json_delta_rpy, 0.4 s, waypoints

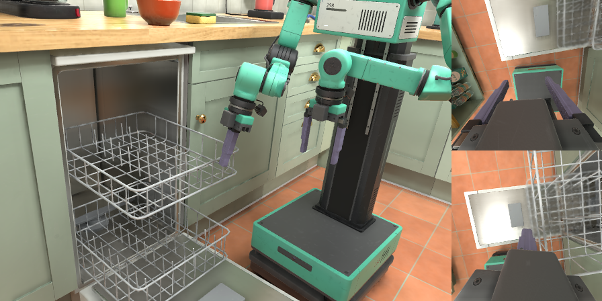R 484 -110 600, 25 -7 -97, -16 -99 2, 0. L 322 72 646, 0 0 -100, 0 -100 0, 80. Camera 1119 488 1006, -67 -63 -39, -70 71 7

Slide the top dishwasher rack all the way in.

{"right": {"position": {"x": 22.6, "y": -38.3, "z": -25.1}, "rotation": {"roll": -1.3, "pitch": -5.5, "yaw": -3.6}}, "left": {"position": {"x": -0.2, "y": -0.4, "z": 0.0}}}
